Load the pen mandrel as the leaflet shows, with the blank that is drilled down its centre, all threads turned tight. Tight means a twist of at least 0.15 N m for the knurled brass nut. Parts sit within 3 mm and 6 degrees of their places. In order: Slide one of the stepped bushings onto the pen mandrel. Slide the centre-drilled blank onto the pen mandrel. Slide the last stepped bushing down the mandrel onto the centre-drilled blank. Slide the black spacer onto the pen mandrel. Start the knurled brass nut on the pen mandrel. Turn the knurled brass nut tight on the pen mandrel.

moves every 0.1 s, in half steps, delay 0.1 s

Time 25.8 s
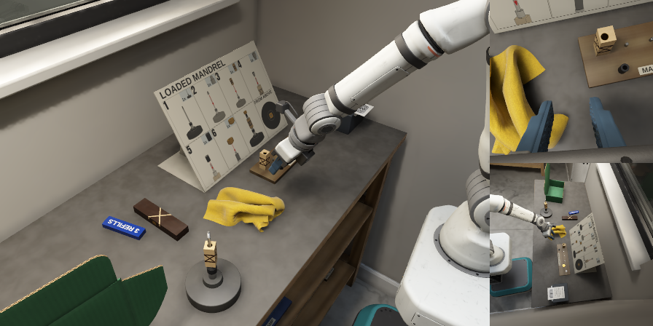C539 R520663448468589533572500569038e603548405

R538504601506526500500
R539504603506526500500
R538504604504526502500
R537504603504526502500
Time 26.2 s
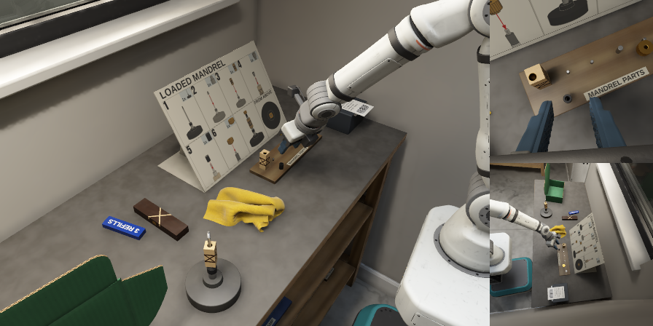C539 R529665470476588541585499553038e601549412

R537504603507526502500
R537504603507526502500
R537504603508526504500
R537504600508526504500
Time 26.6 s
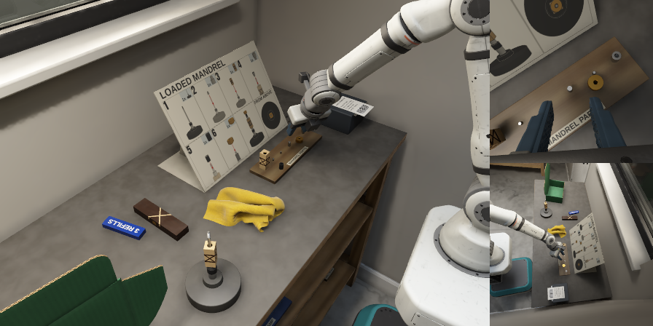C539 R537666492483586548593499535038e599552421

R534504594508524504500
R526502575507518502500
R517500551504512502500
R509500526504506502500
